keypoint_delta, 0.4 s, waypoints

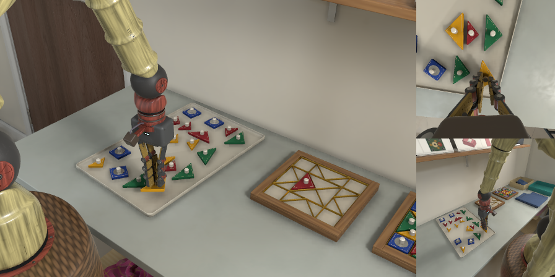R -126 771 967, 1 100 0, 88 -1 -48, 11. Base. Camera 832, 0 56 83, 100 -1 0

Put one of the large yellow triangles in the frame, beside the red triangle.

R622471496500500486499500513 B500500500
